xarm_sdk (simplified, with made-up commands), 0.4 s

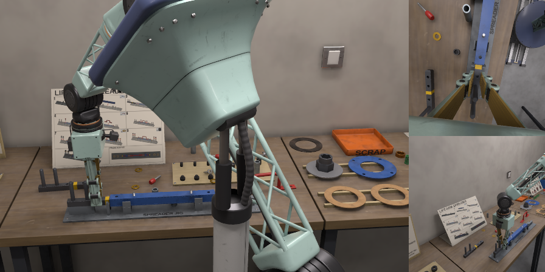R 783 152 57, -1 -1 -100, -89 46 0, 19. Base. Camera -490 549 869, 77 -48 -42, -53 -85 0
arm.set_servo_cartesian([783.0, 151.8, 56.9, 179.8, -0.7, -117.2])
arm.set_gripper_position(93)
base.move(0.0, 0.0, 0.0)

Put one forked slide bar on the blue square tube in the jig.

arm.set_servo_cartesian([781.6, 149.5, 56.9, 179.8, -0.7, -117.1])
arm.set_gripper_position(0)
base.move(0.2, -0.1, 0.0)
